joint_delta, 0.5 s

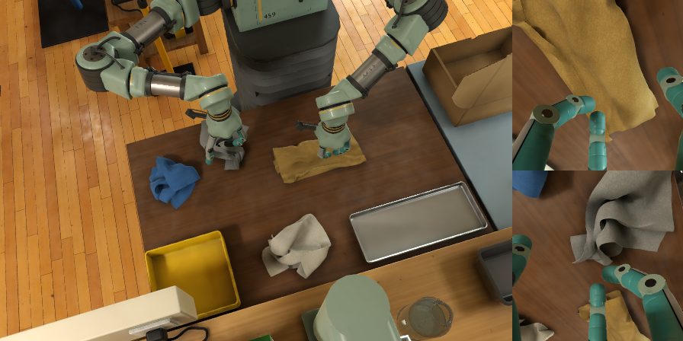R joints 107 56 -104 124 128 -99 -22, 408 -253 908, 2 4 -100, -49 87 2, 58, tips 0 -82 146, 12 7 147, -12 7 147. L joints 112 6 -125 90 134 -73 92, 499 15 860, 0 5 -100, -100 -1 0, 51, tips 0 76 147, 10 -6 147, -10 -6 147. Torso joints 281. Base. Camera 999 -262 1953, -42 5 -91, 27 96 -7

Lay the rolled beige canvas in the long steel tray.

R438438556501469523325499i500501500m500500500 L504513502516499463520499t500500500i500500500m500500500 B500500500
